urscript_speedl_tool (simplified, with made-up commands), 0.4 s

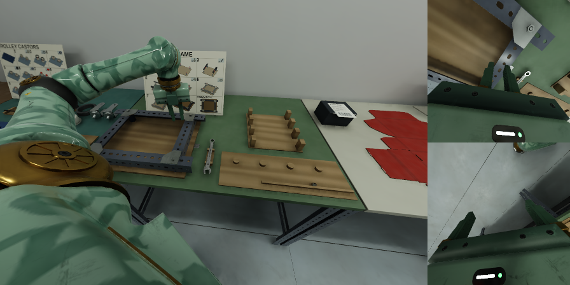R 486 237 -226, 1 100 -1, -74 1 67, 110. L -139 326 455, 0 100 1, 98 0 19, 22. Base. Head 42 46. Camera 445, 0 72 70, 100 0 0

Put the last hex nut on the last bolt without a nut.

right: speedl(in_tool([0.000, 0.000, 0.000, 0.00, 0.00, 0.00]), a=5)
right: rq_move(0)
left: speedl(in_tool([-0.139, 0.191, 0.000, 0.00, 0.00, 0.14]), a=5)
left: rq_move(204)
set_base([0.000, 0.000, 0.000])
set_head([0.00, 0.00])
